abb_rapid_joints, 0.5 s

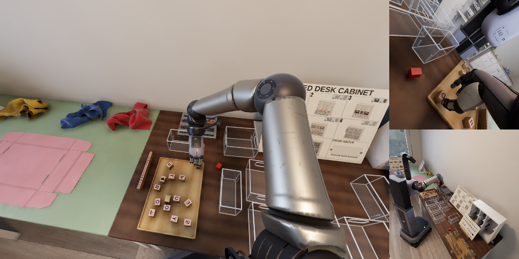R joints 118 26 26 86 -20 -76 -143, 420 -152 54, -3 1 -100, -92 39 4, 17, tips 13 19 104, 13 61 105, 5 37 62, -8 34 55. Torso joints 701. Base. Head -20 49. Camera 124 -28 611, 62 -22 -76, -34 -94 0
MoveAbsJ [117.9,25.9,25.5,85.8,-19.6,-76.3,-143.5], vmax, fine, tool0;
g_MoveTo 17.0;
Set_thumb [12.6,18.9,104.0];
Set_index [12.6,60.5,105.4];
Set_middle [5.4,36.5,62.2];
Set_ring [-8.4,34.2,55.2];
Set_torso [701.1];
Set_base [0.0,0.0,0.0];
Set_head [-20.0,49.0];

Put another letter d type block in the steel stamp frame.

MoveAbsJ [114.0,25.1,25.7,83.9,-20.0,-74.2,-144.4], vmax, fine, tool0;
g_MoveTo 17.4;
Set_thumb [12.7,19.6,104.0];
Set_index [12.6,59.9,105.4];
Set_middle [5.4,36.6,62.4];
Set_ring [-8.4,34.2,55.3];
Set_base [0.0,0.1,0.0];
Set_head [-19.8,49.0];
